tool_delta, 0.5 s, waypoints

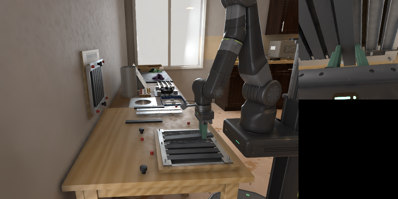R 239 412 791, 5 100 0, -4 0 100, 29. Base. Camera 464, -1 29 96, 100 3 0

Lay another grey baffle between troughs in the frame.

R502499511500500500471 B500500500
